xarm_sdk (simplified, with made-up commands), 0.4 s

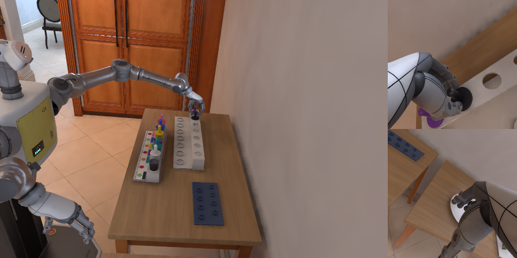R 406 -387 226, 0 0 -100, 100 0 0, 104, tips 9 -10 133, 25 112 135, 7 113 135, -11 113 131. L 724 635 103, 0 0 -100, -99 -10 0, 25, tips 15 -29 134, 26 -70 135, 7 -71 135, -11 -43 71. Base. Camera 728 -884 908, 0 86 -52, 99 6 10
right.set_servo_cartesian([406.5, -387.0, 226.0, -179.9, -0.1, 90.0])
right.set_gripper_position(850)
right.move_thumb(8.8, -10.0, 133.1)
right.move_index(24.9, 112.2, 134.9)
right.move_middle(6.5, 112.7, 135.3)
right.move_ring(-11.4, 113.1, 131.3)
left.set_servo_cartesian([724.0, 635.3, 102.6, 180.0, -0.1, -84.2])
left.set_gripper_position(209)
left.move_thumb(15.0, -28.7, 133.9)
left.move_index(25.5, -70.2, 135.2)
left.move_middle(6.9, -70.5, 135.2)
left.move_ring(-10.7, -43.5, 71.1)
base.move(0.0, 0.0, 0.0)

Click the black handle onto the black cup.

right.set_servo_cartesian([406.6, -387.0, 226.0, -179.8, -0.1, 90.0])
left.set_servo_cartesian([724.3, 635.3, 96.0, 180.1, 0.0, -84.2])
left.set_gripper_position(106)
left.move_thumb(16.2, -33.9, 133.9)
left.move_index(25.5, -62.4, 135.4)
left.move_middle(6.9, -62.5, 135.2)
left.move_ring(-10.7, -43.6, 70.8)
